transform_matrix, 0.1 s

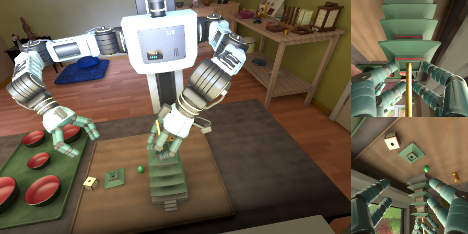R 500 -304 170, 36 50 -79, -82 58 0, 64, tips 18 -40 131, 19 40 131, -19 40 131, -19 -39 131. L 599 -76 211, -4 -61 -79, 100 -7 0, 34, tips 18 25 131, 19 -26 131, -19 -11 127, -19 11 127. Base. Camera 943 -47 567, -78 6 -62, 14 99 -8
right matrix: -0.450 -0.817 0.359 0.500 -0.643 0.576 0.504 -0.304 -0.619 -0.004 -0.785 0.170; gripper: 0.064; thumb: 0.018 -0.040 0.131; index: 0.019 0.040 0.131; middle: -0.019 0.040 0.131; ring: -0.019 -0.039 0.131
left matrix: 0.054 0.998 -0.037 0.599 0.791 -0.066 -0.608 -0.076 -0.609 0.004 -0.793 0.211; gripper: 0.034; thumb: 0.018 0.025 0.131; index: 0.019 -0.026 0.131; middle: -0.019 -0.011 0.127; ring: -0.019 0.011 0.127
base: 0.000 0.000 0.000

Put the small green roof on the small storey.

right matrix: -0.450 -0.817 0.359 0.500 -0.643 0.576 0.504 -0.304 -0.619 -0.004 -0.785 0.169; gripper: 0.063; index: 0.019 0.039 0.131; middle: -0.019 0.039 0.131
left matrix: 0.053 0.998 -0.037 0.600 0.792 -0.065 -0.607 -0.076 -0.609 0.003 -0.794 0.210; gripper: 0.019; thumb: 0.018 0.017 0.129; index: 0.019 -0.014 0.128; middle: -0.019 -0.013 0.128; ring: -0.019 0.014 0.128
